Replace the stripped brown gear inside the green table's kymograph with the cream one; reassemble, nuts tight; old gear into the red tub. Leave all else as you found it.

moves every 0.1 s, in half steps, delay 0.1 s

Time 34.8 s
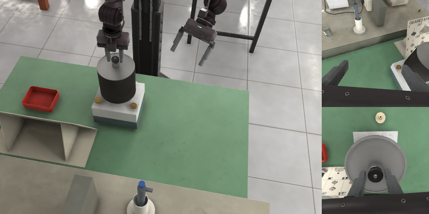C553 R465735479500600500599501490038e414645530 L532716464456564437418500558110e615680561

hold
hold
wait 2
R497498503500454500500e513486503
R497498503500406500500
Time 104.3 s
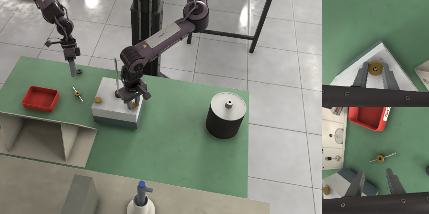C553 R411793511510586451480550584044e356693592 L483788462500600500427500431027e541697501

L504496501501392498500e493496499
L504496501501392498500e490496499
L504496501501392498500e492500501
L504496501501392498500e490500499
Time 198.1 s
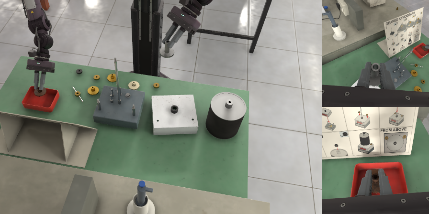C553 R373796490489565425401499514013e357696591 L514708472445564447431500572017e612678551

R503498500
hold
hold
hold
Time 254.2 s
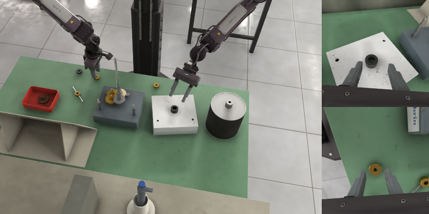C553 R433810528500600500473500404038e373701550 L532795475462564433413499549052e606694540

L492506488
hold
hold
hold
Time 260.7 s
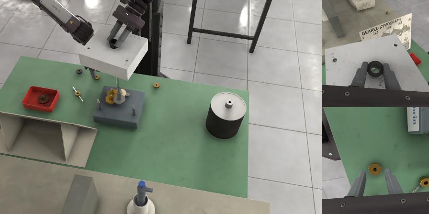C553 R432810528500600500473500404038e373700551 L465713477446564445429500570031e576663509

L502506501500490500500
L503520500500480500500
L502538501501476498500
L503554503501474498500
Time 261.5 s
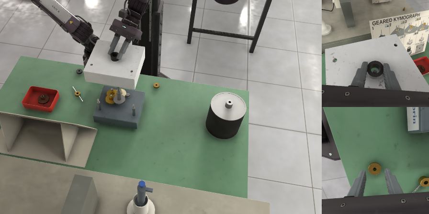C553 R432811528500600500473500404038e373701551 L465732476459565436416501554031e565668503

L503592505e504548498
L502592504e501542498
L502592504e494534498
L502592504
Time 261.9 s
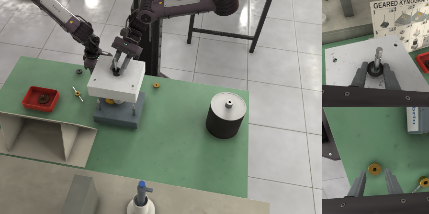C553 R432810528500600500473500404038e373700551 L465753476459565436416501554031e564679502

L500586503
L502576501
L502556504
L502534504
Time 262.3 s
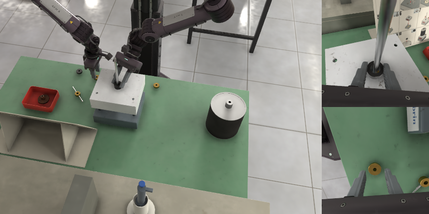C553 R432810528500600500473500404038e373701551 L465773476460565436416501554031e560685501

L503514503
hold
L500496503
hold
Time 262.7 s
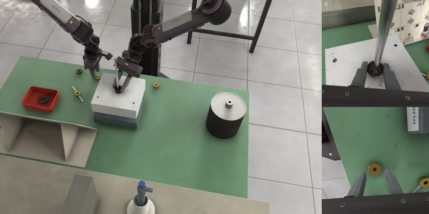C553 R432810528500600500473500404038e373701551 L466778477459565436416501554031e558687501

hold
L502496501
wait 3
L500500503
L500504503499502502500
L502506504
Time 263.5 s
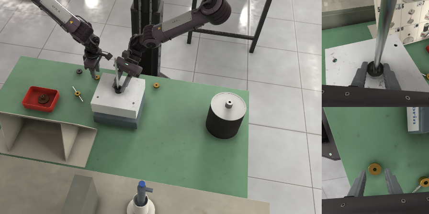C553 R432810528500600500473500404038e373701551 L465779476459565436416501554031e558687501

L503506503
L502506504
L500506503
hold
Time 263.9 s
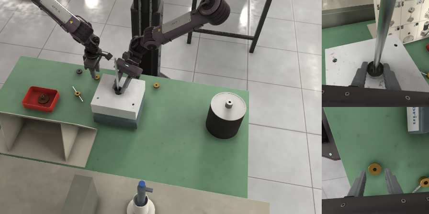C553 R432811528500600500473500404038e373701551 L465781477458565436417501555031e557688501

L503500503
L503500503501500498500
hold
hold
L503506503
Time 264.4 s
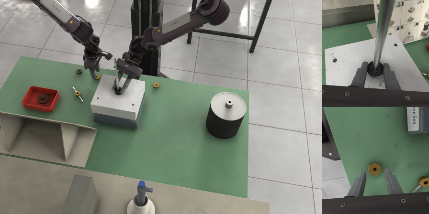C553 R432810528500600500473500404038e373701551 L465781477458564436416500555031e556688501

L503510503
L502510501
hold
hold
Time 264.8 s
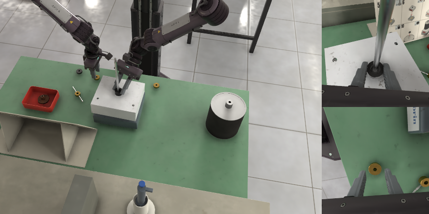C553 R432811528500600500473500404038e373701551 L465783477459564436416501555031e556689500

hold
L500500503
L500508503e499512502
L500512503e503516503
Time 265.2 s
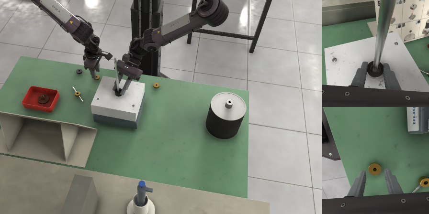C553 R432810528500600500473500404038e373701551 L465784477459565436416501554031e555689501

L502510501500502503500e507514504
hold
hold
hold
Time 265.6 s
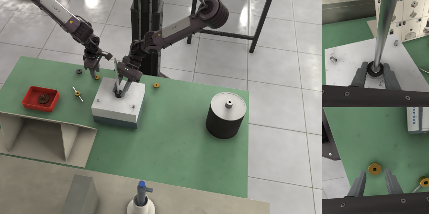C553 R432811528500600500473500404038e373701551 L465786477459565436416500555031e556692501

R502516501502500501500
R503534503
R503534505
R502524504500502500500
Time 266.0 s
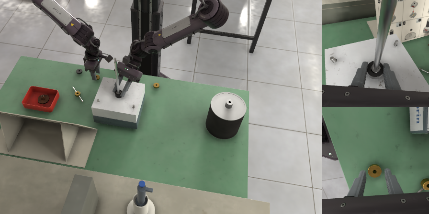C553 R432814528499600500473500404038e375703550 L465786476458565436416500555031e556692501

R500512503
hold
hold
R500498500500500500478 L500500503500500500521
hold
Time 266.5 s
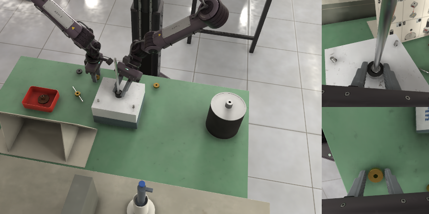C553 R432818528500600501472500404038e376705550 L465786476458565436416500555031e556692501

hold
hold
hold
hold
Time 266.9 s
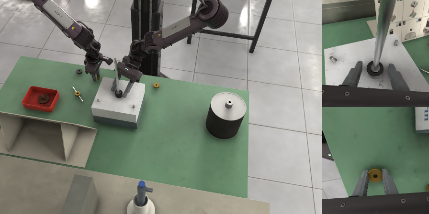C553 R432818528500600501472501404027e376704550 L465786477458565436416500555052e556692501

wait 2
L514482520
R502496501 L527466539502500501486
R502476501 L539458553503496503500
R501454496500498500500 L547462562506492505500
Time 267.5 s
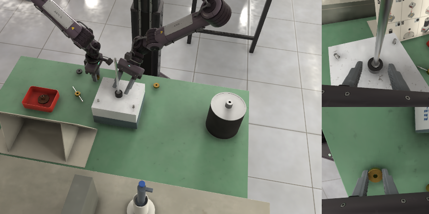C553 R432818528500600501472501404027e376704550 L468783481458565437416500555052e560690502

R497444470500494500500 L551480557515486507500
R492444440500490500500 L550502549522480511500e566520531
R489452419500488500500 L550516540525476514500e567534539
R489462409500484500500 L548520536525474514500e561530540
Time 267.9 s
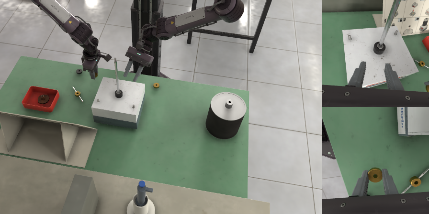C553 R431807521500600500476500403027e374698548 L479778493461570440411489545038e573690506

R492464406500484500500 L546520535524474513500e548522536
R499462406500484500500 L545520537524474513500e541512533
R508458409499484502500 L544520538524474513500
R514454411499484502500 L547520538523474510500
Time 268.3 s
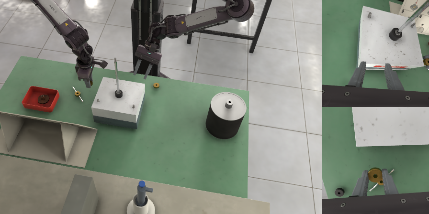C553 R429798500500600501488501401027e380693541 L489783500465577447406473523038e585695514

R518452412500484500500 L547522538523472510500
R519450414500484500500 L545522537522472508500
R524450418499484502500 L542518534519474509500
R530452426499484502500e576468458 L536514529516478506500
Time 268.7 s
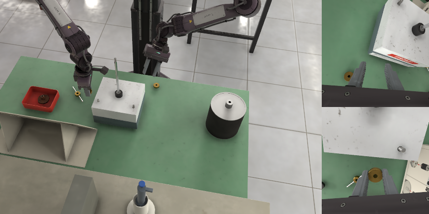C553 R432788480500600501501501400027e391688532 L500788508470583454407464497038e593696522

R545462457500484500500e570464465 L527512524513484503500
R554474486500486500500 L515508516509488502500
R536498502 L506504511
R512516505
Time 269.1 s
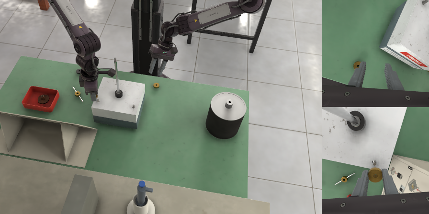C553 R442780468499600501513501401027e404681524 L506791513472587459410462480038e597696527

R500516506
R497506503
hold
hold
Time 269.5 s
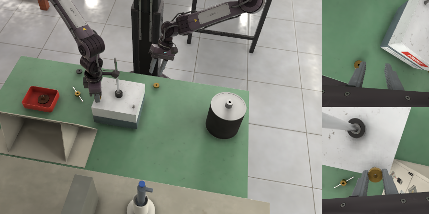C553 R444783469499600501513501401027e406683524 L506791513473587459410462480038e597696527

R500496503500498500500
L500498503
R497498503
hold
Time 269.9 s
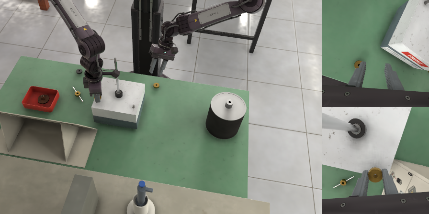C553 R444783469499600501514502401027e406683524 L506791513473587459410462480038e597696527

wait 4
R496498505
hold
hold
hold
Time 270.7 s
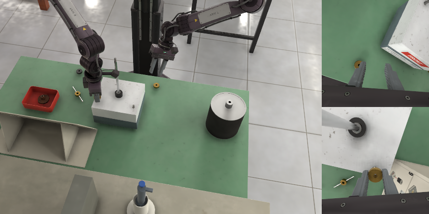C553 R444783469499600501514502401027e406683524 L506791513473587459410462480038e597696527

R499502504
R499506504
R499512504
R500514503
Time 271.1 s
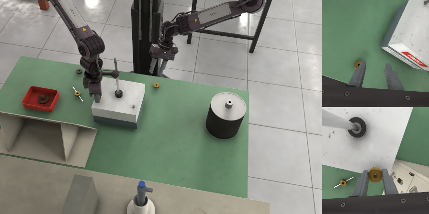C553 R444784469499600501514502401027e406683524 L506791513473587459410462480038e597696527

R500516503
R499514504
hold
hold
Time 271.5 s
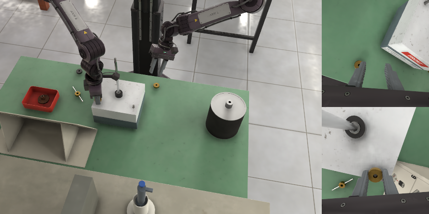C553 R444787469499600501514501401027e407685524 L506791513473587459410462480038e597696527

R499502502498546499500 L500502503504492501500
R499502502498592499500 L500506503510484504500
R499502502500608500500 L499508504515478505500
R500502503500610500500 L500510506517474504500
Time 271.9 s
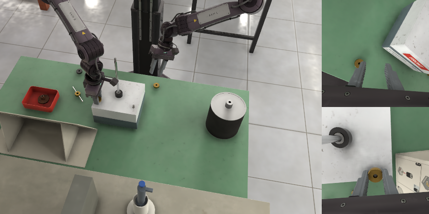C553 R444787469500600502470501405027e406688524 L507791513474589461412462471038e597697527

R500502503498610499500e496516502 L502510504520472504500
R500502503498608499500 L502508504519470503500
R499502502500608500500e500508503 L502508504517470502500
R500502503500608500500 L502510504517470502500
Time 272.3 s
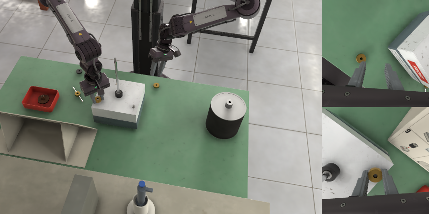C553 R444787469501600501409501458027e404692525 L507794514479593469423465447038e594700524

R500502503498608499500 L500510506517470502500
R499502502498610499500 L502508504517468502500
R500502500501610498500 L502508504517468502500
R500502500500608497500 L502510504516468500500e479506482
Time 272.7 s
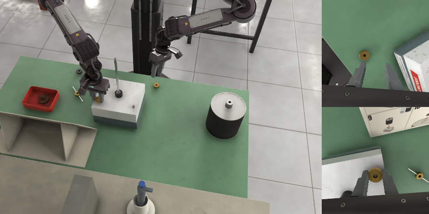C553 R444787469502600500408501539027e403695527 L507796514485596477439472426038e590702521

R500502500498608499500e500514503 L500510506514470499500
R500502500500608500500e504504501 L500510503514470499500
R500502500498608499500e503502500 L500512506515468498500
R500502500498610499500e501498498 L502512504514468496500
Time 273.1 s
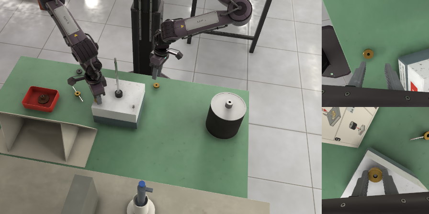C553 R444787469501600499467502594027e402698528 L508798515489598485459482411038e586704519

R499502502498610499500 L500512503514468496500
R499502502498608499500e503506500 L500514506514468496500
R499502502498608499500e508496494 L502516504512468495500
R499502502498608499500 L502520504511470494500
